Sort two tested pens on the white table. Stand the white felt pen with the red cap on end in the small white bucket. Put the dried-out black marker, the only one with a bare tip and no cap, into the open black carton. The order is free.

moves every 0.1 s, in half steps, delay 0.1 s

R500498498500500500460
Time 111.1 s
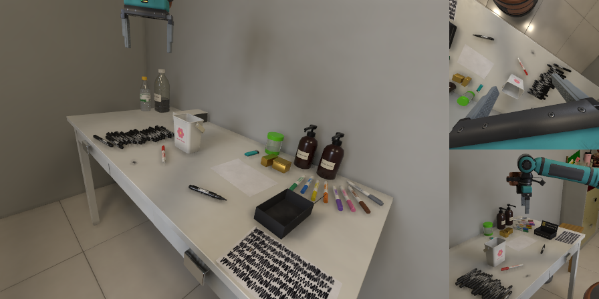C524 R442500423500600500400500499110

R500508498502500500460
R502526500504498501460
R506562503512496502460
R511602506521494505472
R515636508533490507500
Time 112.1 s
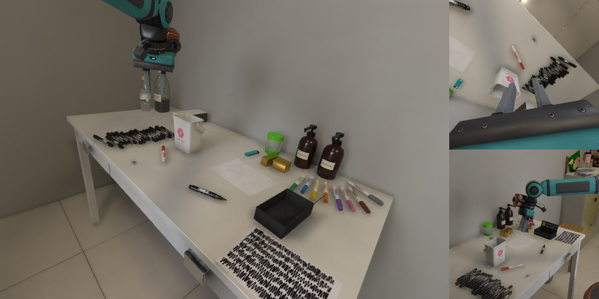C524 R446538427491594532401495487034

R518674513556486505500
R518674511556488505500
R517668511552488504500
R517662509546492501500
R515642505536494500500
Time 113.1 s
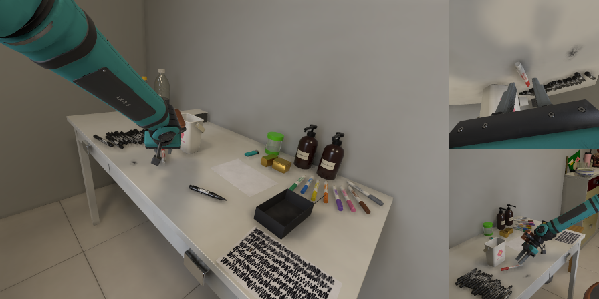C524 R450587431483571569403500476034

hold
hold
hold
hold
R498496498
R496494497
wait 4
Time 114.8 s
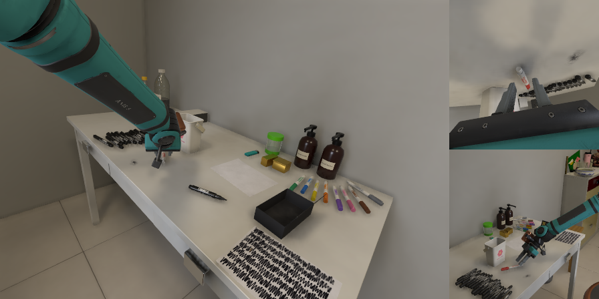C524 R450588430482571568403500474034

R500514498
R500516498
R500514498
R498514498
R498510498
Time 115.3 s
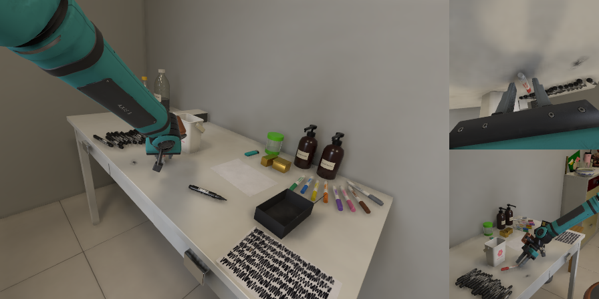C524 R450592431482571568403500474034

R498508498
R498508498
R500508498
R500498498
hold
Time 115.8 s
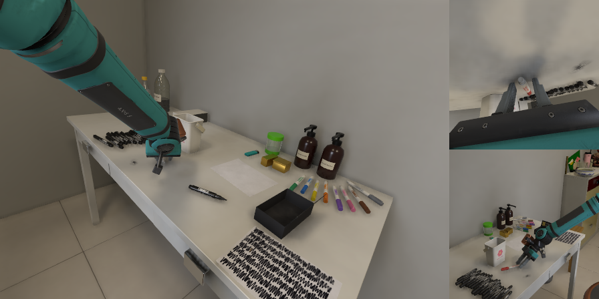C524 R450593430481571568403500474034

hold
hold
hold
hold
R498498498500500500466
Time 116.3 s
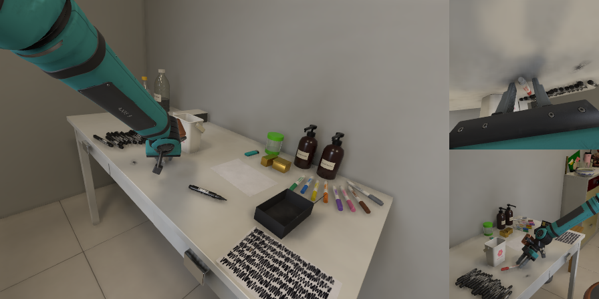C524 R450593430481571568403500474034

hold
R500498500
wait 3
R498494498
R500482498501496496500
R500462500501494492500
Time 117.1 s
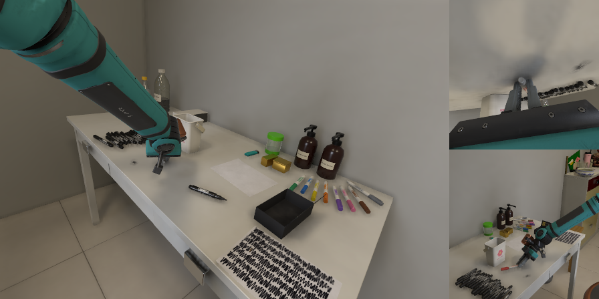C524 R450593430481571568403500474013

R502434500502484478500
R504412503502476464500
R507398507500464447500
R509392509500456435500
R512392514498448427500
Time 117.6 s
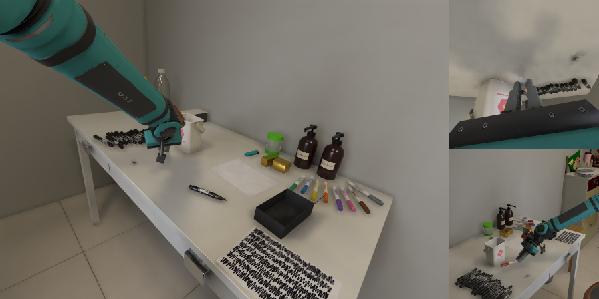C524 R451582431485573567408514464013

R516394517496446424500
R517394519494444424500
R519396523492444426500
R520396526490442425500
R522398530487442427500
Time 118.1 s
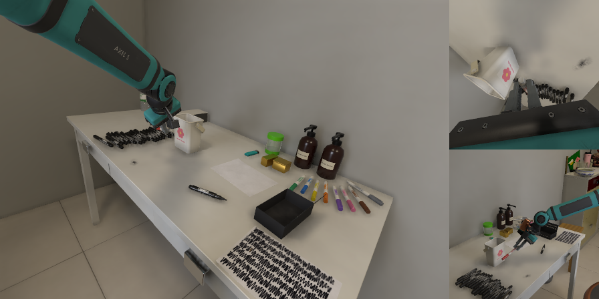C524 R453563434498578562442550436013

R523400534483440426500
R524402538481440428500
R528404543479440430500
R527406547477440431500
R531408549475440431500
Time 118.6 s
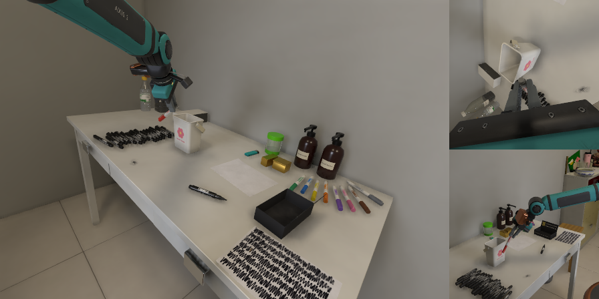C524 R458545441513582556497557418013

R532410554472440433500
R533416558470440432500
R536424565470440436500
R537442571471446443500
R537462573473454451500
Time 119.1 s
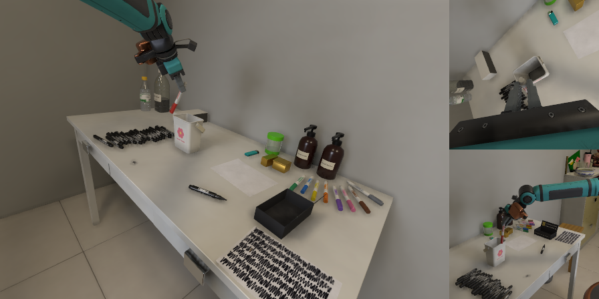C524 R464529451528582550550531420013

R530488564479468464500
R523504548487480478500
R514510527
hold
R504500503500498498500
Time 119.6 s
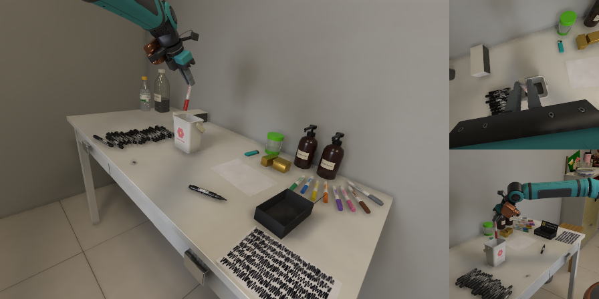C524 R469526463537581546571507430013

R500498500
hold
hold
R502510498
R505526497
R509554495498502498500
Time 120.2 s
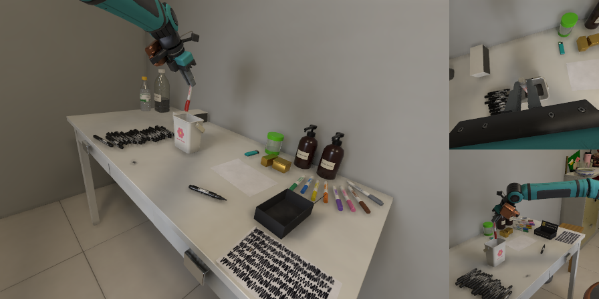C524 R470527464537581546572507431013

R511578496
R511596496
R511606496
R511608496
R511608496
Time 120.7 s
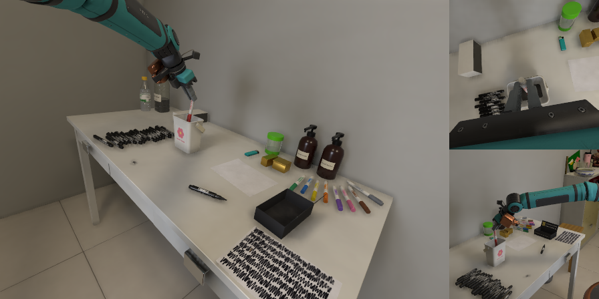C524 R472545463538580546572505430013

R511604498
R509594497
R507580497
R505564497
R505546497
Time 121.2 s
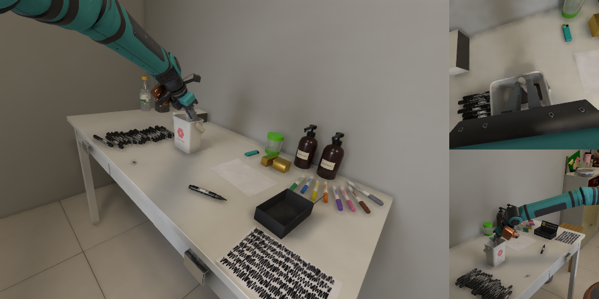C524 R474562463538580546572506430013

R505532497
R502518498
hold
hold
hold
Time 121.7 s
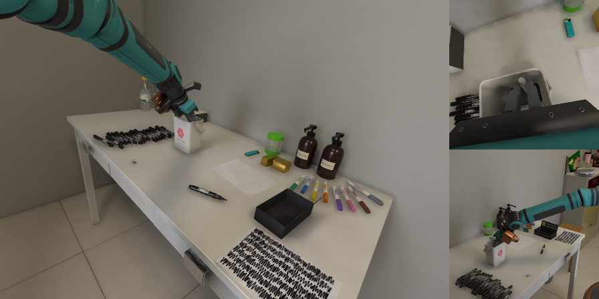C524 R474567463538580546572506430013

hold
R498496498500500500512
hold
hold
hold
R500498498
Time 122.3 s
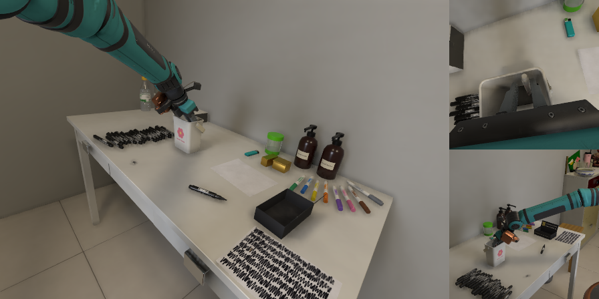C524 R474567463538581545572505430025

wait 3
R497488495
R491478491
R485454481
R480432473
R485414455501504504500
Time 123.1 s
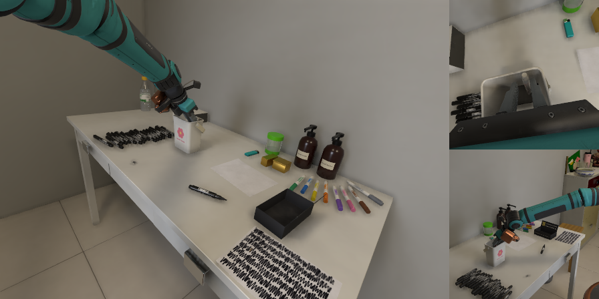C524 R474565462538581545572505430025

R492410434502508511509
R510432402504520527500
R526460375506532541500
R542494353507544556500
R548518340506554566500
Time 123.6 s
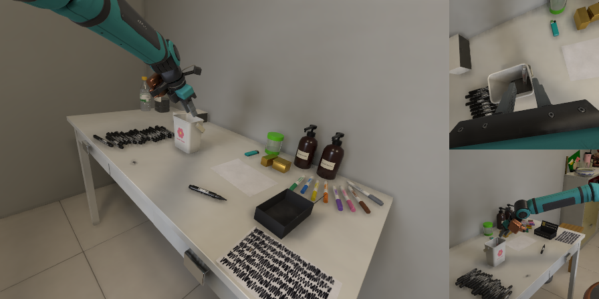C524 R474551447532584544563516424034

R551536334503560569500
R549546334499562571500
R549554334495564570500
R547560335491564569500
R546568339487566569500
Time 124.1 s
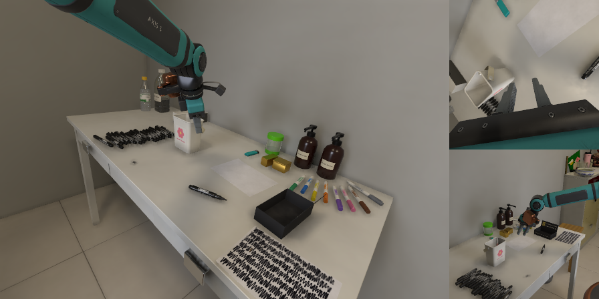C524 R483558419510592538523535409034

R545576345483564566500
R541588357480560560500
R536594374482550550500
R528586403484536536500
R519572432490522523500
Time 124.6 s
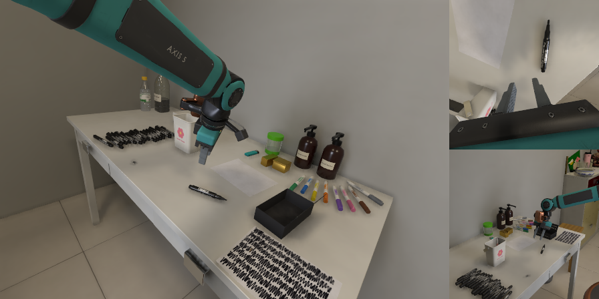C524 R491572392484594530472525407034

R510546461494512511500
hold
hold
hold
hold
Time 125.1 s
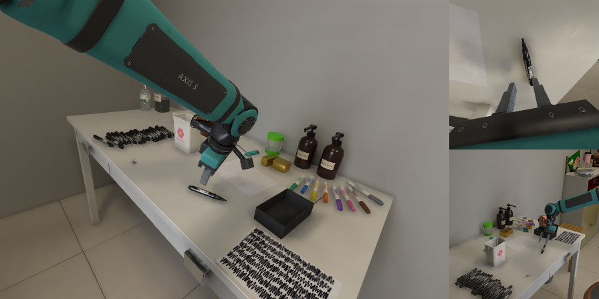C524 R494582383478593528461518410034

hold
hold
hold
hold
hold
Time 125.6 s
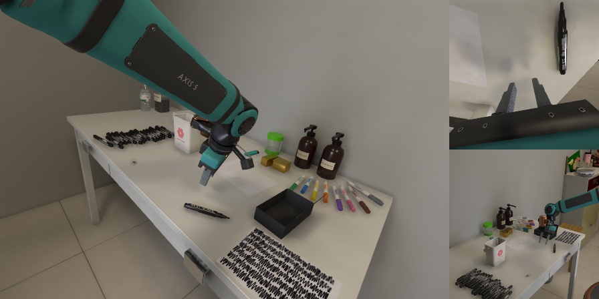C524 R494582383478593528461518410034

R498488489500498498500
R500480476500496498500
R500472449503492496500
R500472423503488496500
R502486401500486498500
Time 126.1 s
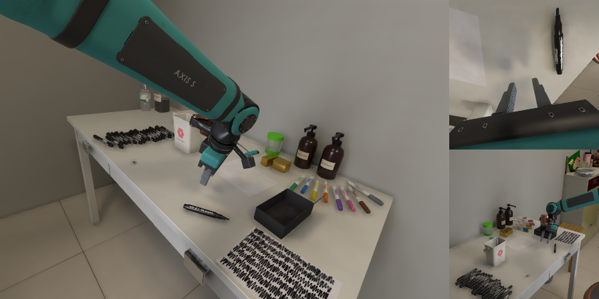C524 R494579378478594528464519409034

R501502393498484498500
R501516407496486499500
R501520431494490499500
R499516457
hold
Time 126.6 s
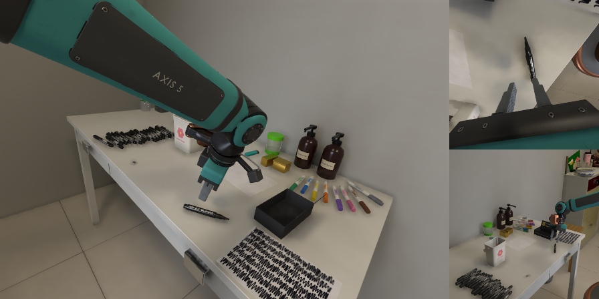C524 R495581362477594525471518406034

R498504489498498500500
hold
hold
hold
R494510497
R490526496502502500500
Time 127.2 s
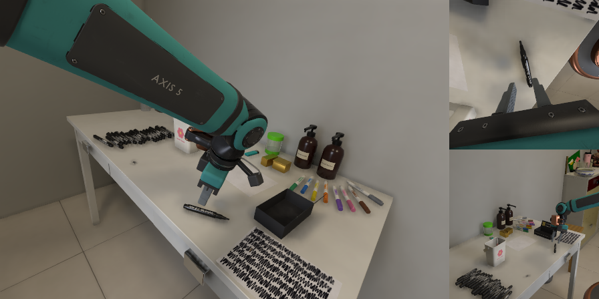C524 R495582361477594524472517406034

R486546498
R486556498
R488554498
R492542497
R496524497
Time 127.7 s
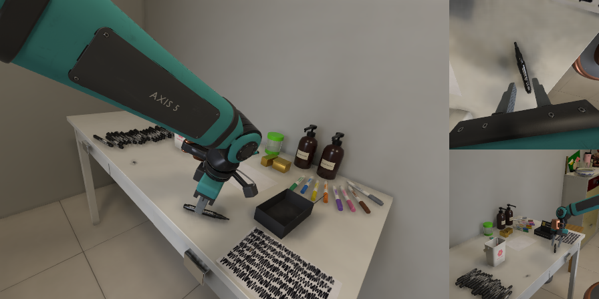C524 R493589361477594525471517406034

hold
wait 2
R498498500500500500466
hold
hold
R498498498
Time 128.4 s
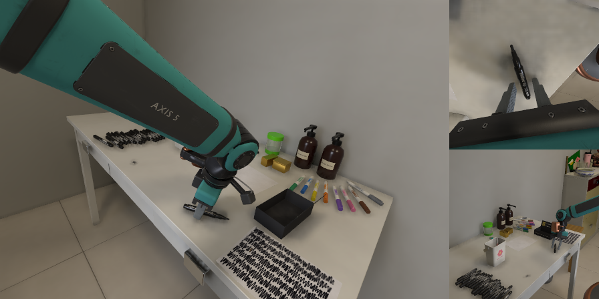C524 R493593361477594525471517406034

hold
hold
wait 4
R504484499500506500500
R512466502498514498500
R528442504497534495500
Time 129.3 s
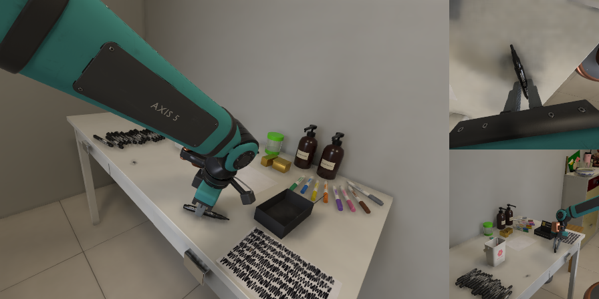C524 R493593361477594525471517406015

R541426507495556493500
R558422507495576491500
R569424509497590491500
R582434509497598493500
R588442510499600494500
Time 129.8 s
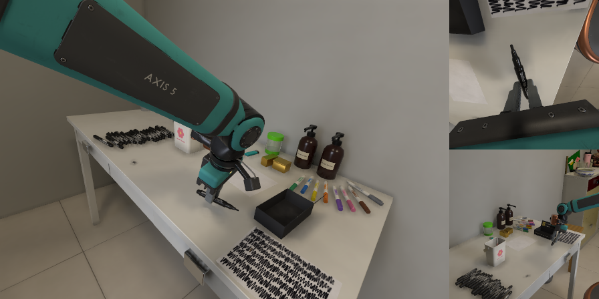C524 R500581362489595528441516421015

R593448511501602496500
R595454511503602496500
R599460512504604499500
R601464512506604501500
R602470510506604501500
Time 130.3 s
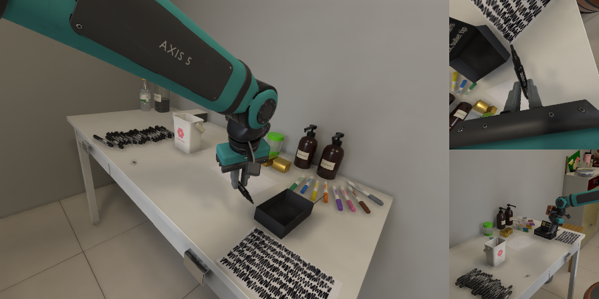C524 R519571365511595528404517479015

R602474510508602503500
R602478510508602503500
R604486511508602503500
R604496509506596503500
R600508508504584501500
